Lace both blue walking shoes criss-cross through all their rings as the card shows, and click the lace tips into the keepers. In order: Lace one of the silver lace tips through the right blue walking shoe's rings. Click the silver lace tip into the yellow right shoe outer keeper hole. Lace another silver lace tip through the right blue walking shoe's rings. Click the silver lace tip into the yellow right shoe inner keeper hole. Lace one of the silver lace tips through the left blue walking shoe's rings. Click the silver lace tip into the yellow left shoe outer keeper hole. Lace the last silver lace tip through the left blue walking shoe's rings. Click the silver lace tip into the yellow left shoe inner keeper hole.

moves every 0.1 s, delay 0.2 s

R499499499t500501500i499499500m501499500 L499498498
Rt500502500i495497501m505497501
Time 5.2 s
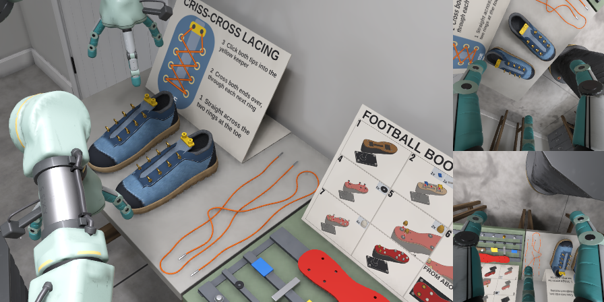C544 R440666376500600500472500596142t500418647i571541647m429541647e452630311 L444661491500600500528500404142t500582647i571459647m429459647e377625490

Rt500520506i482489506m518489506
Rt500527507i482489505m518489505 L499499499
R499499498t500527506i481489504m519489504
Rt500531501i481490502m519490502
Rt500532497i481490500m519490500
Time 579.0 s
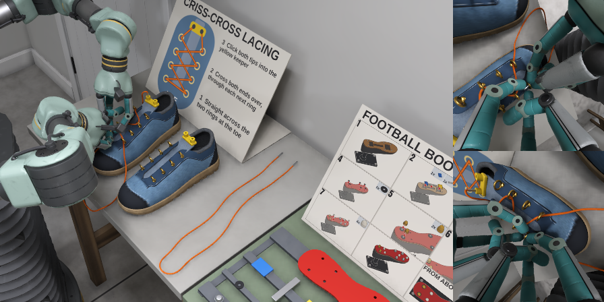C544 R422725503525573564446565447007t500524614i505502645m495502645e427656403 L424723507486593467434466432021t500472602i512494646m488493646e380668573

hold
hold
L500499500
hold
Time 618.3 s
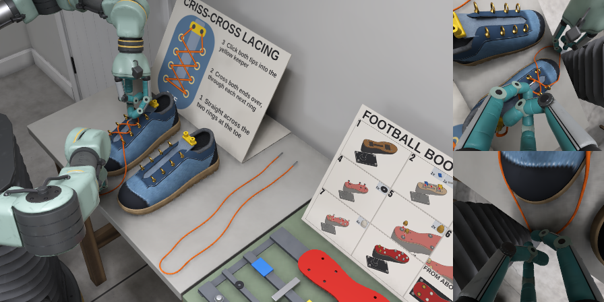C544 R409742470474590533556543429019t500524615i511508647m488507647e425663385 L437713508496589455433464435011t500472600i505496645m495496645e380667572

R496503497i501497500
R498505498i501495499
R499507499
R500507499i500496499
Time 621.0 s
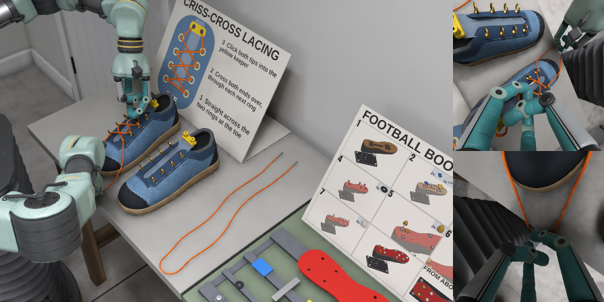C544 R407744468474591533557542430017t500524614i510505645m488507647e424665383 L437713508496589455433464435011t500472600i505496645m495496645e380667572

hold
Ri514516506
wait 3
Ri514515506
Ri515514506
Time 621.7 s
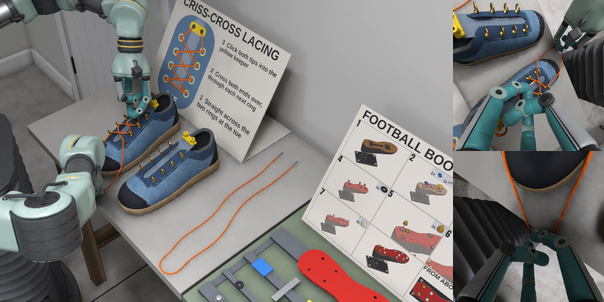C544 R407744468474591533557542430017t500524614i510506645m488507647e424665383 L437713508496589455433464435011t500472600i505496645m495496645e380667572

hold
hold
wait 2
Ri515513506
hold
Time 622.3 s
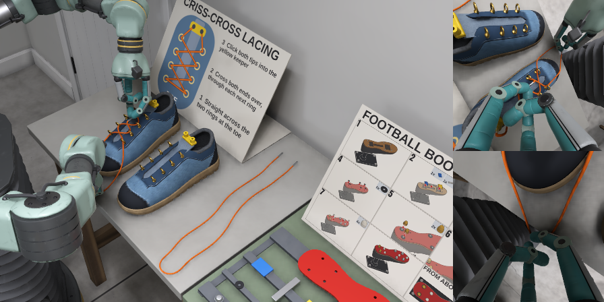C544 R407744468474591533557542430017t500524614i510506645m488507647e424665383 L437713508496589455433464435011t500473600i505496645m495496645e380667572

Ri516513506
hold
hold
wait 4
Ri515514506
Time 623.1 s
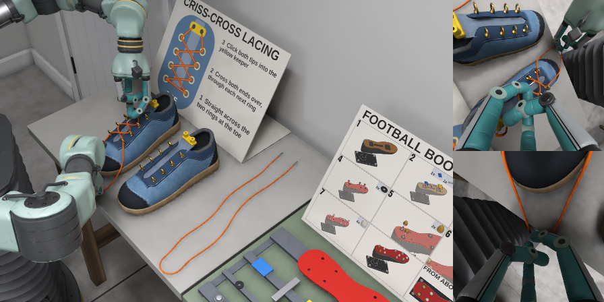C544 R407744468474591533557542429017t500524614i510505645m488507647e424665383 L437713508496589455433464435011t500472600i505496645m495496645e380667572

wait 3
R498503499
R496503497
R496503497
Ri513514505
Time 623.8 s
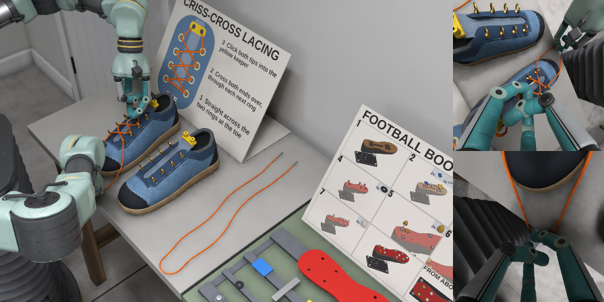C544 R407744468474591533557542430017t500524614i510506646m488507647e424665383 L437713508496589455433464435011t500472600i505496645m495496645e380667572

Ri510514504
Ri508514504
Ri505514504
Ri502513503
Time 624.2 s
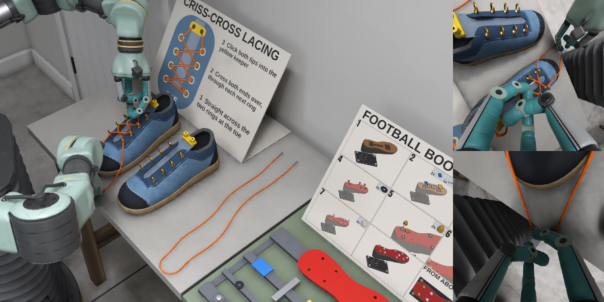C544 R406744467474591534557542430020t500524614i514507647m488507647e424664383 L437713508496589455433464435011t500472600i505496645m495496645e380667572

Ri501512502
Ri493498499m508495497
Ri488494496
Ri489494496
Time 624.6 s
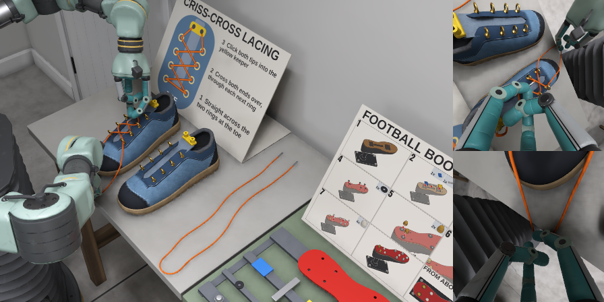C544 R406744467475591534557542430019t500524614i512509648m488507647e424664383 L437713508496589455433464435011t500472600i505496645m495496645e380667572

Rm503498499
hold
R498499500
Rt500500497
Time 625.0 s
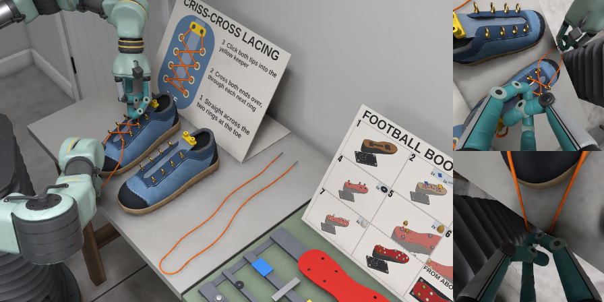C544 R407745467474591533557542429009t500524614i505504646m493502645e424665383 L437714508496589455433464435011t500472600i505496645m495496645e380667572

hold
hold
hold
hold
hold
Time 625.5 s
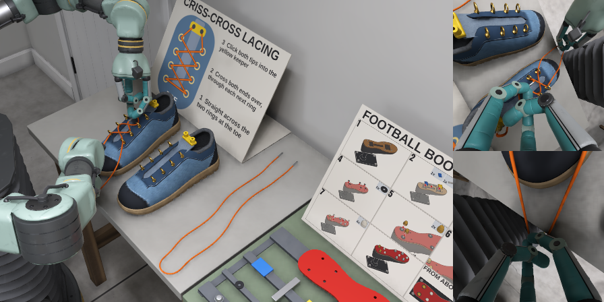C544 R406745467474591533557542429009t500524611i505504646m493502645e424665383 L437713508496589455433464435011t500472600i505496645m495496645e380667572

Rt500500501
Rt500500502
Rt500500502
hold
R499497500t500500498
R499495500
R499491500
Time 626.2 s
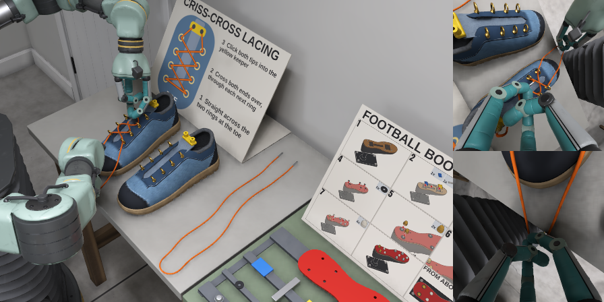C544 R406745467474591533557542429009t500524613i505504646m493502645e424665383 L437713508496589455433464435011t500473600i505496645m495496645e380667572

R499487500
R501483501
R503479502t500500501
R505476503
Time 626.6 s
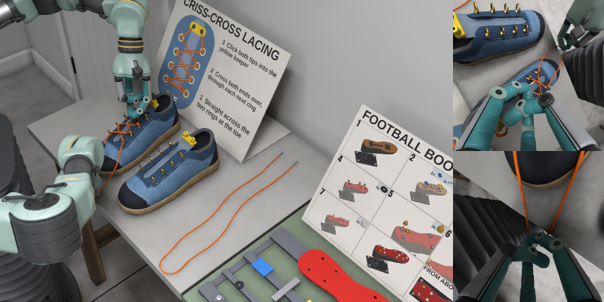C544 R406743467473591533557542429009t500524611i505504646m493502645e424664382 L437713508496589455433464435011t500472600i505496645m495496645e380667572

R506474504t500500502
R506473504
R506474504
R504479503t500500498
